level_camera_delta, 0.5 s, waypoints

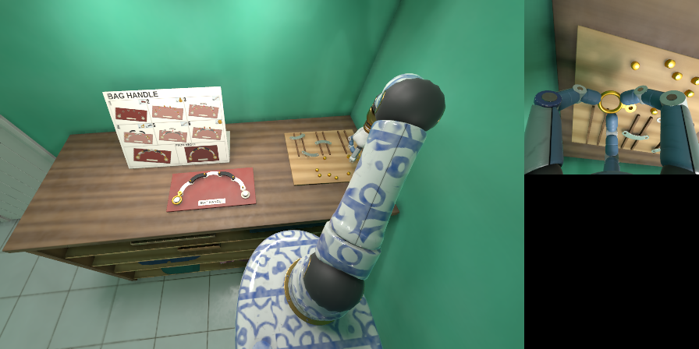R 378 653 535, 0 100 0, -98 0 21, 31, tips 0 -25 132, 19 10 132, -20 12 131. Base. Head -6 56. Camera 711, 0 82 57, 100 0 0

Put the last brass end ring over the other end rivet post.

R317489439500564501485t500504498i492497495m507496496 B500500500
